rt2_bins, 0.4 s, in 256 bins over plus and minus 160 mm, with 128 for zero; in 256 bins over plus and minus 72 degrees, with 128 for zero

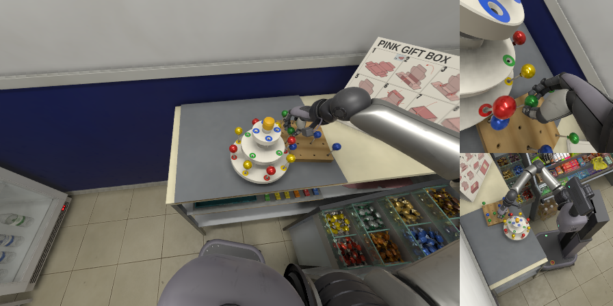R 509 -135 105, 0 0 -100, 84 55 0, 19, tips 13 24 104, 20 55 106, 6 56 105, -8 34 53. Base. Head 9 56. Camera 121 9 511, 55 9 -83, 16 -99 0

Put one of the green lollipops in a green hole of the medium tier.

0 128 149 194 126 127 103 242 128 127 128 128 127 127 127 127 128 128 128 127 128 128 128 128 128
